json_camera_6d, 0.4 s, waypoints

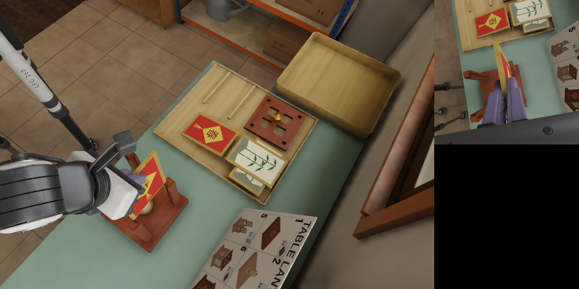R -145 60 522, 25 3 97, 82 53 -22, 4. Base. Camera 875, 4 -45 -89
{"arm": {"position": [-0.145, 0.060, 0.522], "rotation": [0.517, -0.849, -0.111, 0.819, 0.528, -0.225], "gripper": 0.004}, "base": [0.000, 0.000, 0.000]}

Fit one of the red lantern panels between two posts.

{"arm": {"position": [-0.152, 0.121, 0.644], "rotation": [0.516, -0.849, -0.114, 0.819, 0.528, -0.225], "gripper": 0.000}, "base": [0.000, 0.000, 0.000]}
